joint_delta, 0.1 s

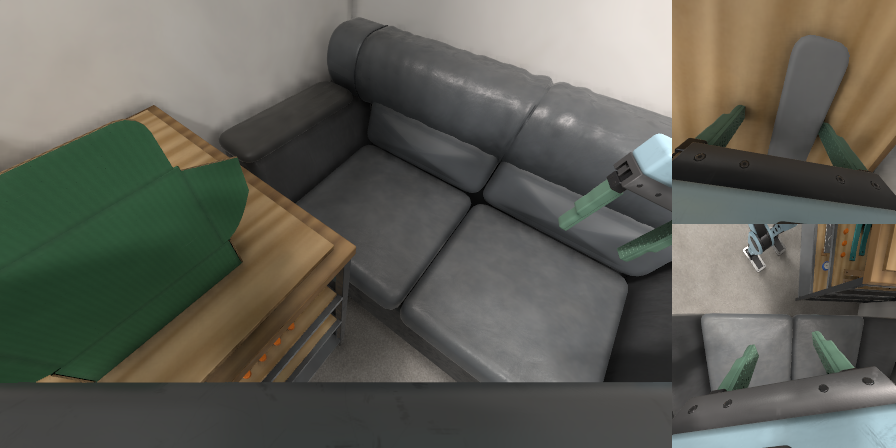R joints 115 80 -79 120 107 -89 65, 396 -345 968, -4 27 -96, 42 88 23, 76. L joints 110 75 -98 55 98 -76 -60, 453 694 824, 0 0 -100, 64 77 0, 103. Torso joints 393. Base. Head 0 55. Camera 191 0 1286, 57 0 -82, 0 -100 0

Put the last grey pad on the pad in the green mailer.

L500500501501500500500460 B500500500 E499500
